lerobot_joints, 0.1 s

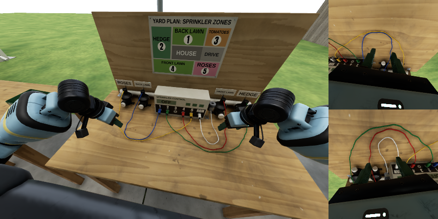R joints 84 47 -57 117 62 -95 45, 509 -216 157, 35 7 -93, -24 97 -1, 70. L joints 66 59 -36 131 66 -98 41, 442 282 166, 34 -9 -94, 24 97 0, 44. Torso joints 445. Base. Camera 172 14 543, 71 12 -69, 17 -99 0
{"right_j1.pos": 83.8, "right_j2.pos": 47.0, "right_j3.pos": -56.9, "right_j4.pos": 117.1, "right_j5.pos": 61.6, "right_j6.pos": -94.5, "right_j7.pos": 45.3, "right_grip.pos": 63, "left_j1.pos": 66.2, "left_j2.pos": 59.1, "left_j3.pos": -36.1, "left_j4.pos": 130.5, "left_j5.pos": 66.3, "left_j6.pos": -97.8, "left_j7.pos": 40.9, "left_grip.pos": 40, "t1.pos": 445.5, "forward.pos": 0.0, "left.pos": 0.0, "turn_left.pos": 0.0}

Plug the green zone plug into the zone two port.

{"done": true}
